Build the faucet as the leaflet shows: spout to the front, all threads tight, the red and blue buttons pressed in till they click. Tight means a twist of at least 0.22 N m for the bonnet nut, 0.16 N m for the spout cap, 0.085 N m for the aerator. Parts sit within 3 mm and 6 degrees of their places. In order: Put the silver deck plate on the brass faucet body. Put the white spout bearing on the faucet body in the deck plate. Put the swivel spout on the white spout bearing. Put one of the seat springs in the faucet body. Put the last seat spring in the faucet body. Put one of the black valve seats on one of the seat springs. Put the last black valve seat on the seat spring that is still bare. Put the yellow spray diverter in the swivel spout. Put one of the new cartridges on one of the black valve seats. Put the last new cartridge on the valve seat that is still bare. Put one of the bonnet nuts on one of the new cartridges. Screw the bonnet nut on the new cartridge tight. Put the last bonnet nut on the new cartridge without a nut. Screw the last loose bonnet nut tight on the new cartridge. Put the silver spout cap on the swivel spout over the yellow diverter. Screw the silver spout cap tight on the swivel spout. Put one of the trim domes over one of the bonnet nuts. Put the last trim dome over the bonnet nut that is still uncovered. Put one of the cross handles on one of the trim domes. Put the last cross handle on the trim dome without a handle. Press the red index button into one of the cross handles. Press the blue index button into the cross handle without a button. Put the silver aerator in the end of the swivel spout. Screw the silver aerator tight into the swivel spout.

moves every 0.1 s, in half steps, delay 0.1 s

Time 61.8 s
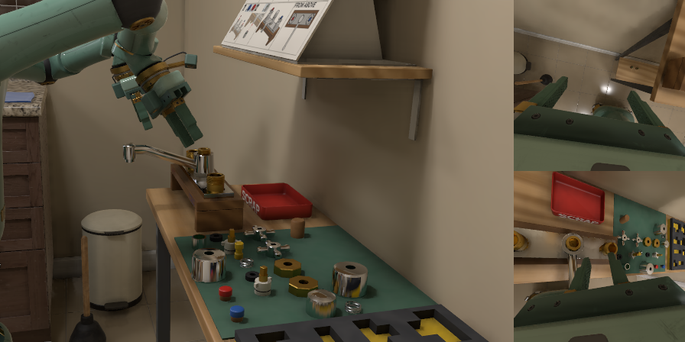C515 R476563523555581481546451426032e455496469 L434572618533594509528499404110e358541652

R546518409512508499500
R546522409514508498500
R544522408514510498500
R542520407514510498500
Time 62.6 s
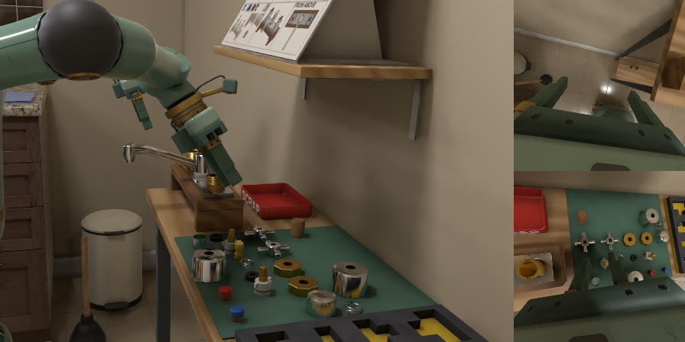C515 R496572483555583492534469411032e450510421 L434572618533594509528499404110e358541652

R544516408516510497500
R547516411516510497495
R551516412516510497500
R554518415516508497500
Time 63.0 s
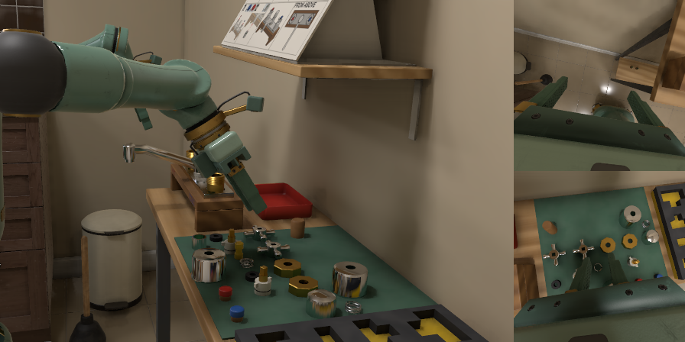C515 R505576465555583498528479406031e439519404 L434572617533594509528499404110e358541652

R560520420516508497500
R565520423514508498500
R569522428512508499500e502506501
R574524433512508499500
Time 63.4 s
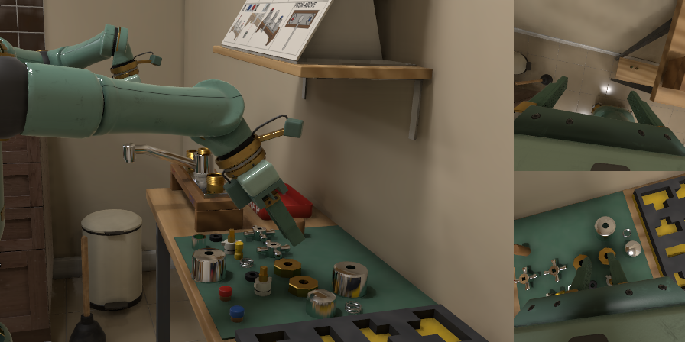C515 R520581445556583504521491403030e433525399 L434572617533594509528499404110e358541652

R574522441512506497500
R569524451510504497500
R554518463506504498500
R535512477504502499500
